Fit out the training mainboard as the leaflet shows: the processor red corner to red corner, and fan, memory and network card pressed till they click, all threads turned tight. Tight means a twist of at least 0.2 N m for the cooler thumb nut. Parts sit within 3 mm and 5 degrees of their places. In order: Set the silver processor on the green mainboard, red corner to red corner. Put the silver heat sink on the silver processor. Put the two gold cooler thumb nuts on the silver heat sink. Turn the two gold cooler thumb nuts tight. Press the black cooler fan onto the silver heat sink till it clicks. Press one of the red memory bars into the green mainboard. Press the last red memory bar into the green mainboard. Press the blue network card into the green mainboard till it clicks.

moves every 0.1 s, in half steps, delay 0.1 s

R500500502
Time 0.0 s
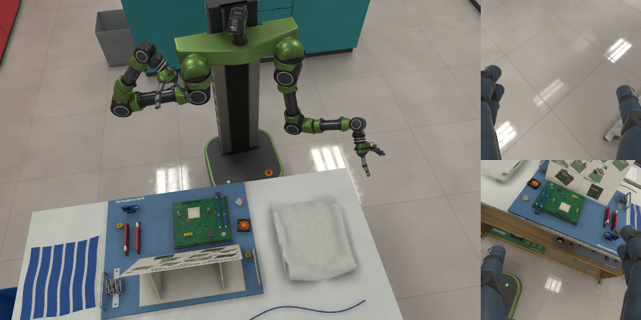C556 R420786515521561424418469452126t500425646i512574647m488574647e348820546 L666907512564566461440511421126t500575645i512426647m488426647e564896574

R508494502502500486500 L498502508
R520484502507498466500 L494508516
R532470501513496440500 L489514530502498502500
R538458501519492420500 L485520536502496502500
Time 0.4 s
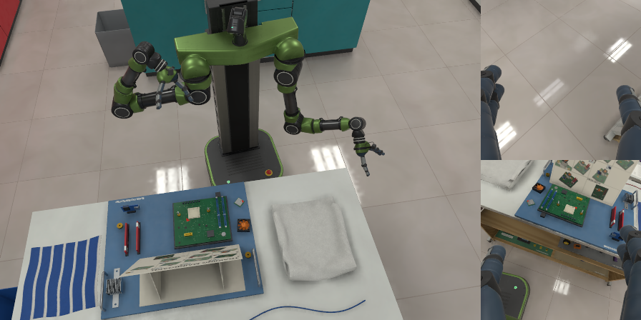C556 R423784515531560426414484451126t500425646i512574647m488574647e349824544 L665908514564566461440511421126t500575645i512426647m488426647e563896575

R536448503528488408500 L481524542502496504500
R528440505532484405500 L479526544502496504500
R516434506536480405500 L477524544504496504500
R504430506538478405500 L475524544504496504500
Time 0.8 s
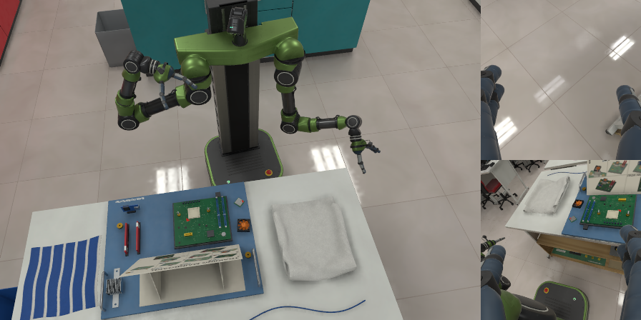C556 R428776516561548438421532447126t500425646i512574647m488574647e353834537 L662912520563568463441511420126t500575645i512426647m488426647e559897577

R488428506540474407500 L475524544
R474426504540470409500 L473524544502496504500
R460426501540466411500 L473524542502496504500
R446430497540464411500 L471522541502496504500
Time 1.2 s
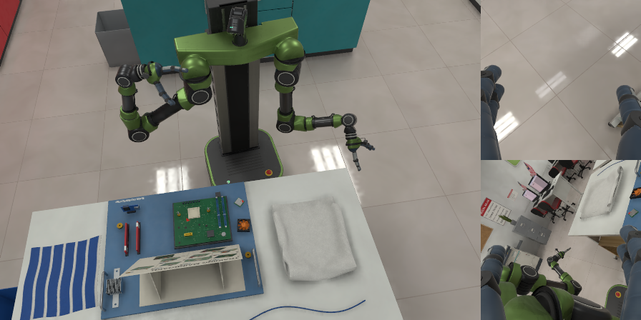C556 R426761517591515461466581453126t500425646i512574647m488574647e365853529 L657916528563570466443511419126t500575645i512426647m488426647e551897579

R432436491540462413500 L471524539502496504500
R418444482540458413500 L469522539502496504500
R404452474540456415500 L467522539502496504500
R393464468538454415500 L467520539502496504500
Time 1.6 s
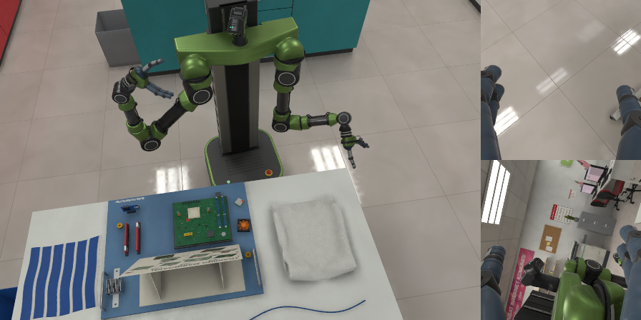C556 R413750514595474483521594474126t500425646i512574647m488574647e377866525 L652920535562572468445511418126t500575645i512426647m488426647e544897580

R393476464533456421500 L469518535502496504500
R399488462527462430500 L471516531502496504500
R427496471519472450500 L480512522
R458500483511486472500
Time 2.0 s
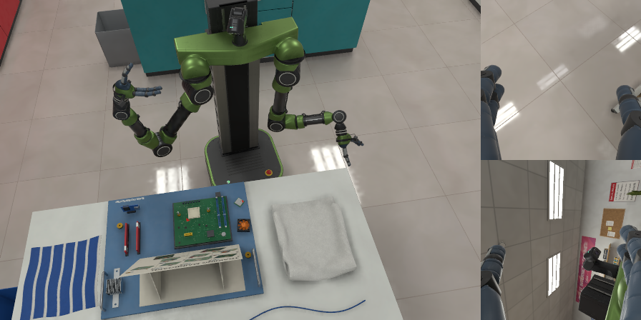C556 R395747508579439495561579500126t500425646i512574647m488574647e388875524 L647923540561573470446511417126t500575645i512426647m488426647e538897581

R486500496504494488500
hold
hold
hold
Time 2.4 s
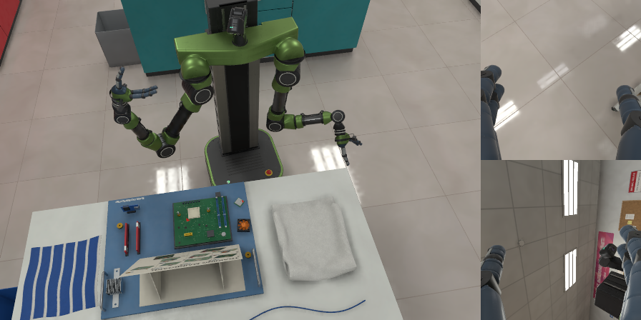C556 R393747507576435496565576503126t500425646i512574647m488574647e389877524 L646923541561573470446511416126t500575645i512426647m488426647e538897581

hold
hold
R502496506 L502500502
R504496506 L502500504
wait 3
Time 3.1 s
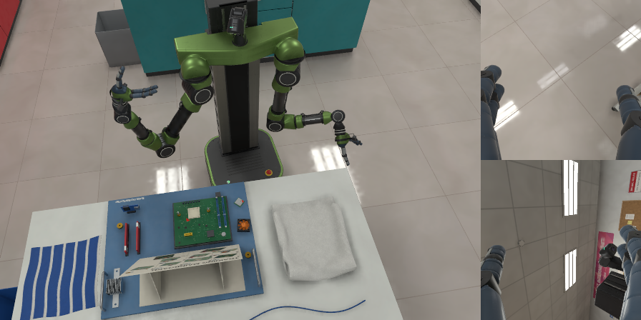C556 R393746508576435496565576503126t500425646i512574647m488574647e389877525 L646923541561573470446511416126t500575645i512426647m488426647e538897581

hold
R500494504 L500496500
R500486504e498488500 L500488500e500488500
R502476502e500478500 L500478500e500478500
R502468502e502466500 L500468502e500466500
R502460502e502460500 L500460502e500458500
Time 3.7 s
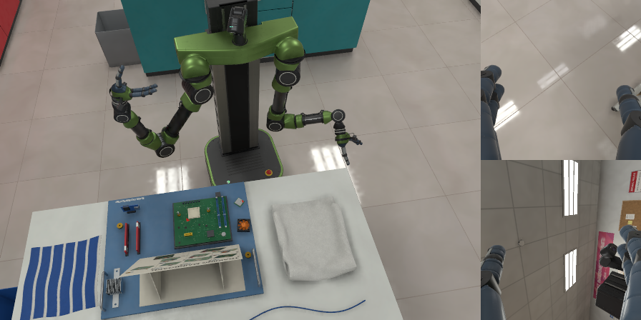C556 R393744508576435496565576503126t500425646i512574647m488574647e389873524 L646921541561573470446511416126t500575645i512426647m488426647e538894581

R502450504e498452500 L502452502e502452500
R502440504e494444498 L502442502e502448500
R502436502e492440496 L502436502e504448500
R502440502e494442498 L500440502e502448500
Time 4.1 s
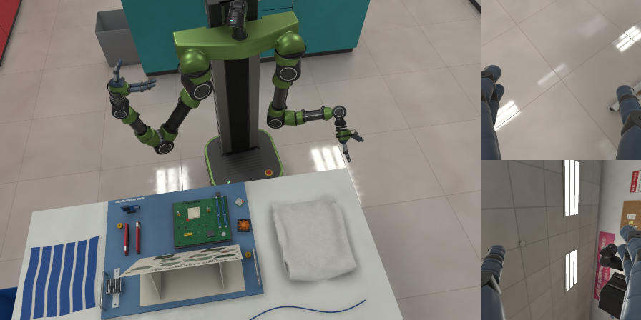C556 R393737508576435496565576503126t500425646i512574647m488574647e388867524 L646914541561573470446511416126t500575645i512426647m488426647e538888581

R500442502e496444498 L500444500e502448500
R500446502e498446500 L500448500e500448500
R502446504e498446500 L500448500e502448500
R502448504e500450500 L500450502e500448500
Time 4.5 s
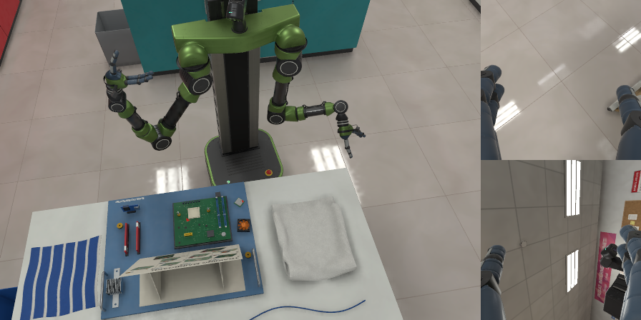C556 R393726507576435496565576503126t500425646i512574647m488574647e387855524 L646902541561573470446511416126t500575645i512426647m488426647e538877581

R502450504e502450502 L500452502e500448500
R502448502e502448500 L500450502e500448500
R502448502e502448500 L502450502e500448500
R502446502e498446500 L502446502e502448500
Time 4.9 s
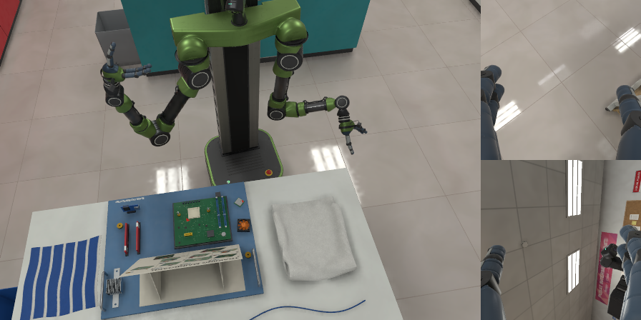C556 R393717508576435496565576503126t500425646i512574647m488574647e388847524 L646894541561573470446511416126t500575645i512426647m488426647e538868581

R502446502e498448500 L502448502e502448500
R502448504e500448500 L500448500e500448500
R500448504e500448502 L500450500e500448500
R500448504e502448502 L500450500e500448500
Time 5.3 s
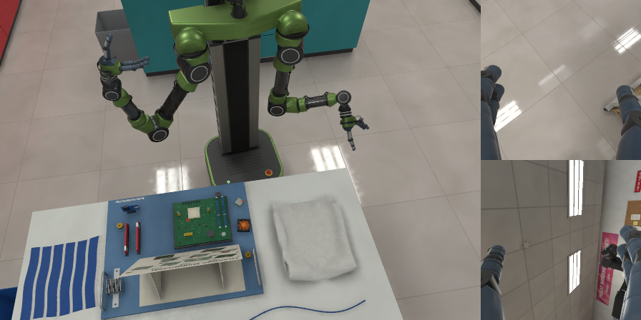C556 R393708508576435496565576503126t500425646i512574647m488574647e387838524 L646885541561573470446511416126t500575645i512426647m488426647e538859581

R502446502e500446500 L500446502e500448500
R502446502e500446500 L500446502e500448500
R502448502e500448500 L502448502e500448500
R502448504e502450502 L502452502e500448500
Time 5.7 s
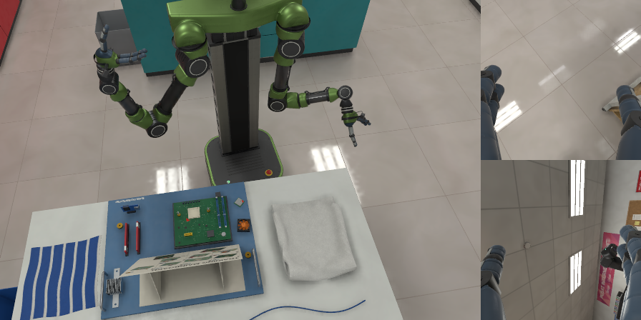C556 R393699507576435496565576503126t500425646i512574647m488574647e387829524 L646876541561573470446511416126t500575645i512426647m488426647e538851581

R502448504e500448500 L502450502e502448500
R502448504e500448500 L500450502e500448500
R502446502e498448500 L500448502e500448500
R502446502e498446500 L500446502e500448500
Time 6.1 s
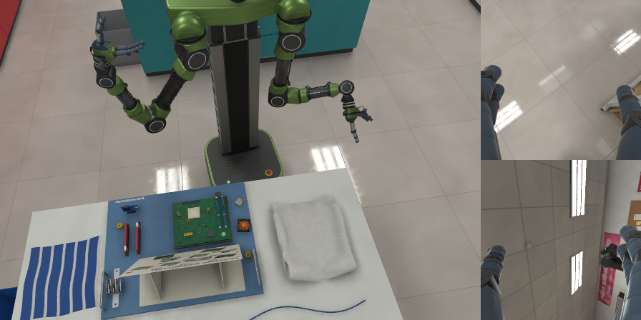C556 R393691508576435496565576503126t500425646i512574647m488574647e388820524 L646868541561573470446511416126t500575645i512426647m488426647e538842581

R502446502e500446500 L502446502e502448500
R502448504e500448502 L502448502e502448500
R502450504e502450502 L502450502e500448500
R502450504e502450502 L500452502e500448500
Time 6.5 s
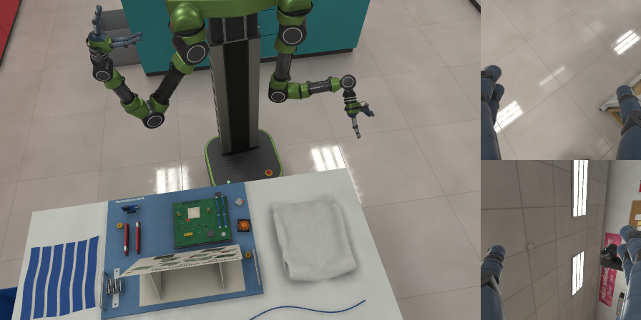C556 R393682507576435496565576503126t500425646i512574647m488574647e388812524 L646859541561573470446511416126t500575645i512426647m488426647e538833581

R502446502e500448500 L500448502e500448500
R502446502e500446500 L500448500e500448500
R502446502e498446500 L500446500e502448500
R500448504e500448502 L502450500e500448500
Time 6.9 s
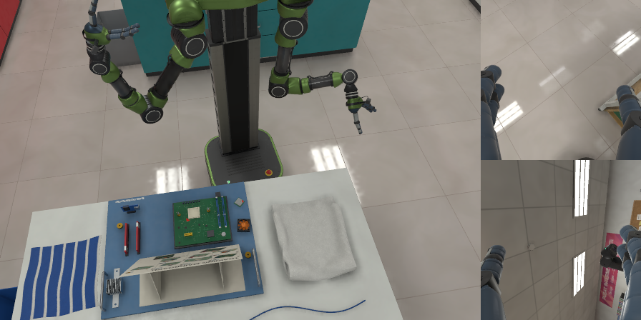C556 R393673507576435496565576503126t500425646i512574647m488574647e388803524 L646850541561573470446511416126t500575645i512426647m488426647e538824581

R500454504e504452504 L502456502e500448500
R502462504e510458506 L502464502e498450500
R502472504e508470504 L500474502e498462500
R502482504e504480502 L500482502e498476500
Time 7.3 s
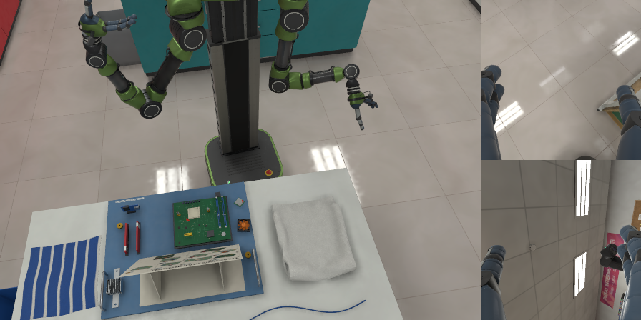C556 R393666508576435496565576503126t500425646i512574647m488574647e389796525 L646843541561574470446511416126t500575645i512426647m488426647e538816581

R502490502
hold
hold
hold
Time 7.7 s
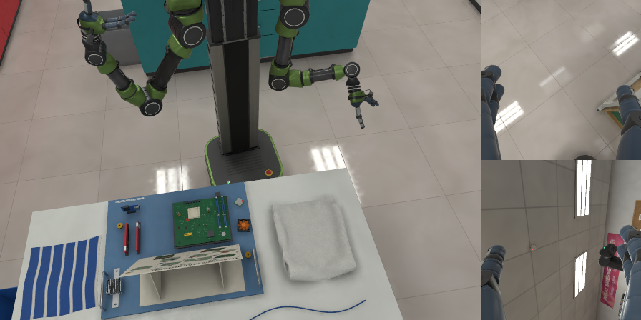C556 R393664507576435496565576503126t500425646i512574647m488574647e389795525 L646841541561573470446511416126t500575645i512426647m488426647e538815581

hold
R494498500502484488500 L482488492498506502500
R488500496507466472500 L460476479494514504500
R478504486511444456500 L435462463492524506500
R472510473513432446500 L421456455490528506500
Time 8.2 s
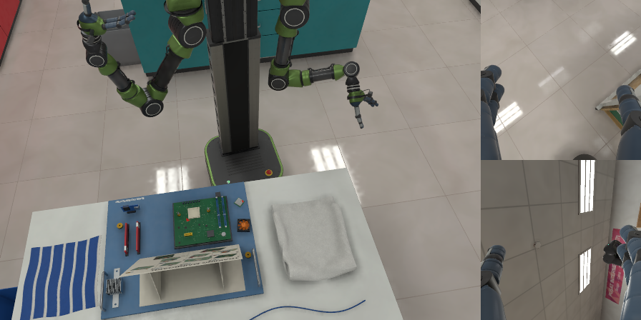C556 R392664507570429503571570512126t500425646i512574647m488574647e394797523 L642839539559574466442509419126t500575645i512426647m488426647e536814581

R467520459517426440500 L413450448490532506500
R467528447519424440500 L411450448488534506500
R469538435521422440500 L411450448488534506500
R477546426523422440500 L411448448488534508500
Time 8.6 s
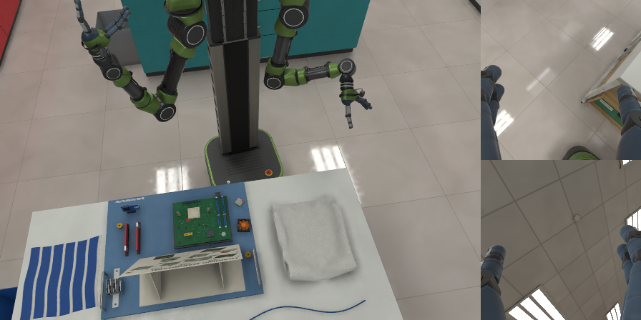C556 R385667500537409518576541550126t500425646i512574647m488574647e408804523 L628831529549573452428502430126t500575645i512426647m488426647e531814583

R486556414527424440500 L409448446488534508500
R494564404529424443500 L409448446488534508500
R492572402531426441500 L411448446488534506500
R480576404529428439500 L411448448488534506500
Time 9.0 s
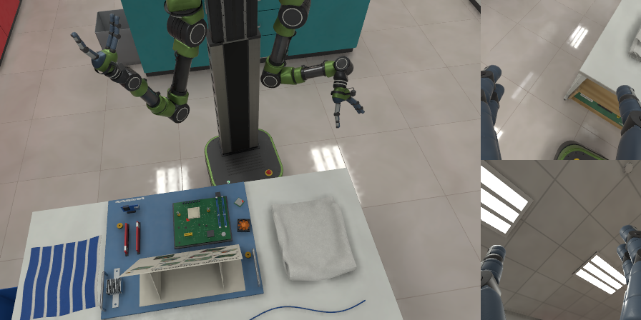C556 R382677485496401511553507584126t500425646i512574647m488574647e421809527 L612822519536571439416496445126t500575645i512426647m488426647e529813585

R460580407529430435500 L409448448488534508500
R442584411527434430500 L409448448488534508500
R438594413527436428500 L409448446488534508500
R446604413527440426500 L411448446488534506500
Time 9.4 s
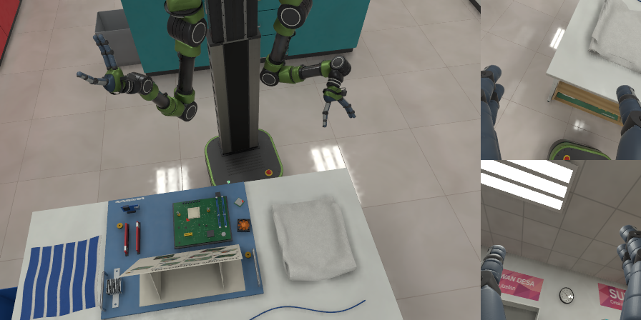C556 R374691467459410485512478597126t500425646i512574647m488574647e425811530 L596813510521568429408489463126t500575645i512426647m488426647e530813588

R462614415529442425500 L411448446488534506500
R478622418533444425500 L411448446488534508500
R497628424535446425500 L411448446488534508500
R513632432537450427500 L411448446488534508500
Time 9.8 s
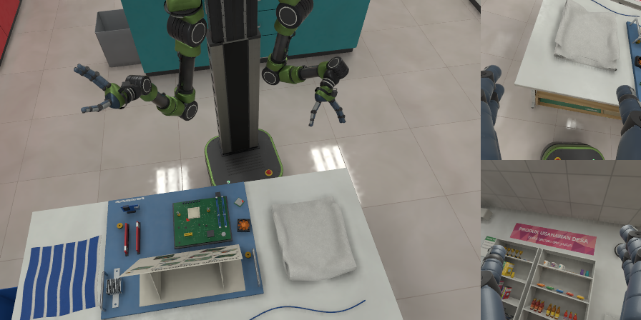C556 R367712452436439453467467588126t500425646i512574647m488574647e425812532 L581804500504563423403485482126t500575645i512426647m488426647e535814589

R529636443539452427500 L411448446488534508500
R543636455541454429500 L411448444488534508500
R557636467543456431500 L411448444488534508500
R566634479545458435500 L411448444486534508500
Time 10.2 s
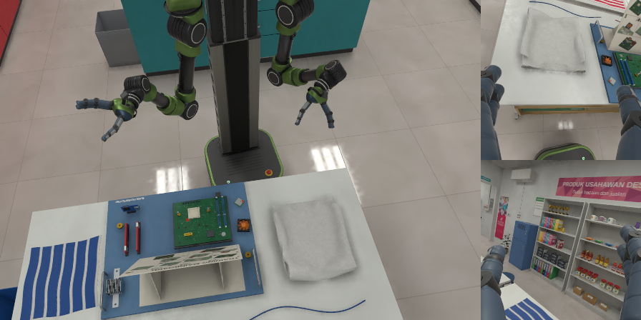C556 R372736441437482425431471566126t500425646i512574647m488574647e426812533 L565796490487558420402480502126t500575645i512426647m488426647e542815586

R576632495549460439500 L411448444486534508500
R582628512553462441500 L411448446488534506500
R588622528555462445500 L411448444488534506500
R587614542557464449500 L413448444488532506500
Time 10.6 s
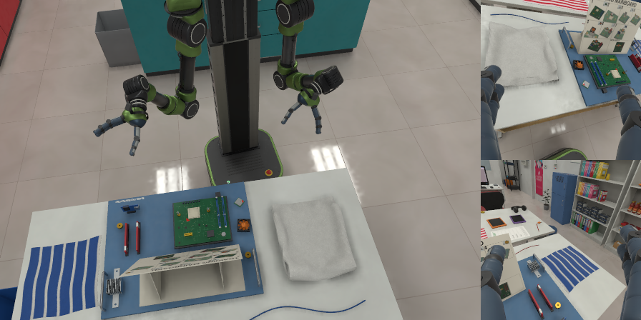C556 R385760440457525413410484541126t500425646i512574647m488574647e426812535 L549787480469552420405478523126t500575645i512426647m488426647e549815577

R579598549553468457500 L421452451488530508500
R565578549547474465500 L435460459490524506500
R541548537530484479500 L458474475494516504500
L480486490
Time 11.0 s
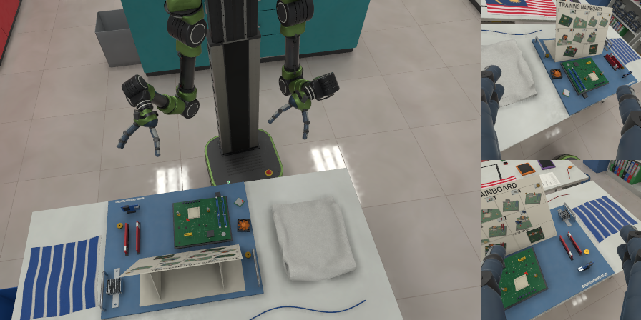C556 R399777447482558420402498521126t500425646i512574647m488574647e426813536 L536779471454546424411477539126t500575645i512426647m488426647e553814567

hold
hold
hold
hold
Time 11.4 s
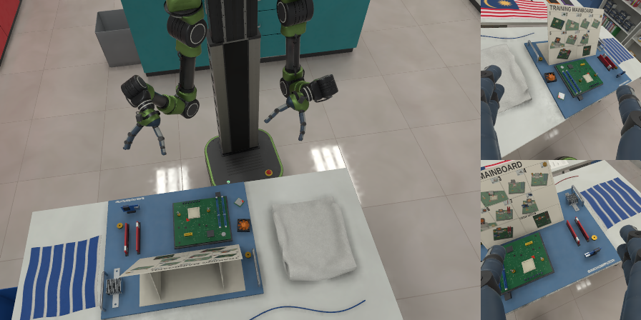C556 R400779449485561422402500519126t500425646i512574647m488574647e426813536 L535778471453545424412477541126t500575645i512426647m488426647e553814566

hold
hold
R500498500
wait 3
L500498502
R500488502e498490498 L500488502e500490500
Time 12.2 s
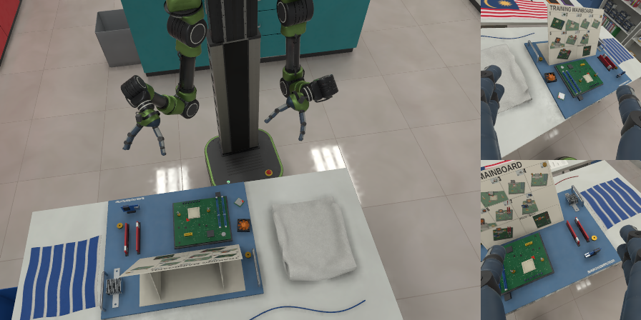C556 R400779448485561422402500519126t500425646i512574647m488574647e426812535 L535779471453545424412477541126t500575645i512426647m488426647e553814566

R500472502e498472498 L500472502e500474500
R502452502e496456496 L500452502e500456498
R502440504e494446494 L502440502e502448494
R502436504e492444492 L502436504e502446492
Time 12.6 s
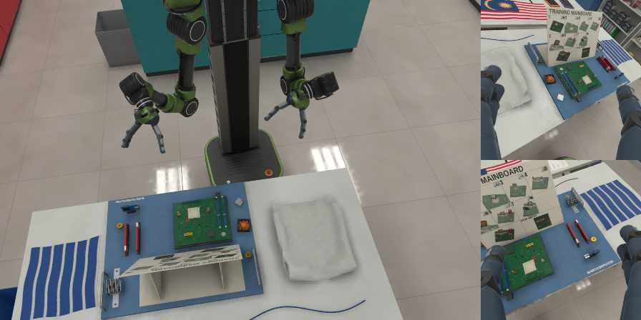C556 R400772448485561422402500519126t500425646i512574647m488574647e425807535 L534772470453545424412477541126t500575645i512426647m488426647e553808565

R500440504e494446494 L502440504e502448496
R500454502e502450504 L500454502e498450504
R500472502e508462508 L500472502e496462510
hold
